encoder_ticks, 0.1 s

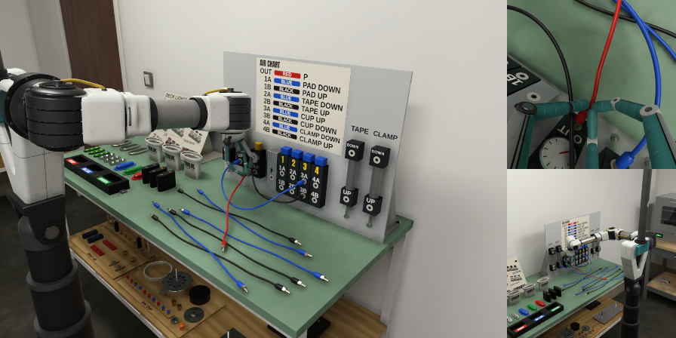R joints 84 13 -99 79 69 -83 -23, 700 -21 107, 24 -17 -96, -2 98 -18, 1, tips 0 -10 198, 4 4 196, -4 3 195. Torso joints 494. Base. Camera -223 -933 668, 67 63 -38, 69 -72 1
3003,2195,924,2946,2831,1107,1788,1,0,-10,198,4,4,196,-4,3,195,494,0,0,2048

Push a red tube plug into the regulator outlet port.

3003,2183,926,2915,2834,1113,1770,45,0,23,183,-31,-18,174,29,-18,175,494,0,0,2048
